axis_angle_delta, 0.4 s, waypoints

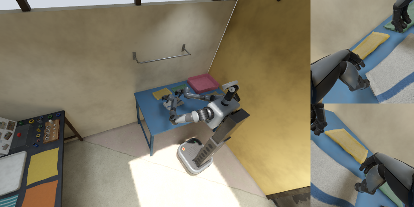R 676 -25 81, 5 0 -100, 99 9 5, 41, tips 17 18 124, 26 75 124, 6 75 124, -15 75 121. L 666 184 84, 5 -1 -100, -99 11 -5, 40, tips 17 -18 123, 26 -75 125, 6 -75 124, -15 -75 121. Base. Camera -315 1000 1469, 55 -36 -75, -51 -86 5

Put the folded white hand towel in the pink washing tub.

right position: -0.4 0.0 0.1; rotation: 0.07 0.99 0.11 0.2; gripper: 4.0; thumb: 0.0 0.1 0.0; index: 0.0 0.0 0.0; middle: 0.0 0.0 0.0; ring: 0.0 0.0 0.0
left position: -0.5 0.0 0.1; gripper: 4.1; thumb: 0.0 -0.1 0.0; index: 0.0 0.0 0.0; middle: 0.0 -0.1 0.0; ring: 0.0 0.0 0.0
base: 0.0 0.0 0.0
